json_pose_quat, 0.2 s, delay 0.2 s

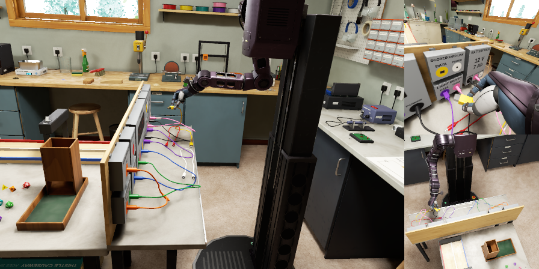R 368 -304 198, 44 27 -86, 51 -86 -1, 6, tips 12 26 106, 14 51 106, 6 38 55, -8 36 49, -18 35 44. Base. Camera 347 1062 611, -8 -92 -38, -100 7 6
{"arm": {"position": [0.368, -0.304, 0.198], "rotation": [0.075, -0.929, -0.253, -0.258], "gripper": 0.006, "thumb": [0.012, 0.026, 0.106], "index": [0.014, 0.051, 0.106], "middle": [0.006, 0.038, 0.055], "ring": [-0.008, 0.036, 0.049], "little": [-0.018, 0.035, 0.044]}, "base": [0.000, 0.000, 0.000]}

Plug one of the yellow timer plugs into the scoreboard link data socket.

{"arm": {"position": [0.395, -0.298, 0.197], "rotation": [0.033, -0.962, -0.111, -0.247], "gripper": 0.000, "thumb": [0.014, 0.037, 0.103], "index": [0.015, 0.041, 0.103], "middle": [0.005, 0.038, 0.054], "ring": [-0.008, 0.035, 0.048], "little": [-0.018, 0.034, 0.043]}}
